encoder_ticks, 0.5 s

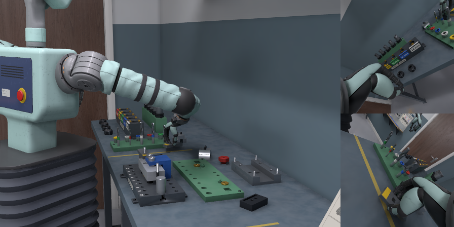R joints 56 50 -60 79 118 -62 -36, 516 -168 34, 1 0 -100, 20 98 0, 23, tips 13 22 104, 20 57 105, 5 57 105. L joints 68 99 -81 127 73 -43 58, 424 327 154, 0 0 -100, -97 26 0, 0, tips 12 -34 103, 15 -43 105, 6 -37 57. Torso joints 311. Base. Camera -766 -1223 500, 76 62 -20, 64 -77 -1
2680,2618,1363,2950,3387,1338,1638,23,13,22,104,20,57,105,5,57,105,2823,3176,1130,3493,2880,1556,2706,0,12,-34,103,15,-43,105,6,-37,57,311,0,0,2048

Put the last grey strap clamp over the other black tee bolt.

2806,2721,1290,3267,3097,1412,2276,8,15,42,98,19,46,102,4,48,102,2822,3175,1130,3492,2880,1556,2705,0,12,-37,103,15,-40,104,6,-37,57,311,0,0,2048
